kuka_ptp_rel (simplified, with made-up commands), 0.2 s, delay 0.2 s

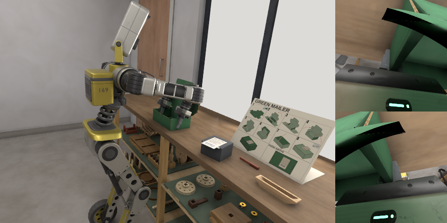R joints 80 21 -99 81 102 -87 59, 399 -75 828, -39 0 -92, -1 -100 0, 9. L joints 77 34 -95 87 98 -91 51, 400 160 827, -39 0 -92, -1 -100 0, 9. Torso joints 393. Base. Camera -354 -1137 1330, 51 81 -30, 85 -52 6

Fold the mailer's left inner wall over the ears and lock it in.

R: PTP_REL {A1 -0.12, A2 -4.83, A3 0.57, A4 -7.80, A5 0.03, A6 -1.51, A7 -3.20}
R: GRIP(7.5)
L: PTP_REL {A1 0.21, A2 -0.64, A3 0.38, A4 -5.27, A5 -0.14, A6 -1.15, A7 -4.54}
L: GRIP(7.5)
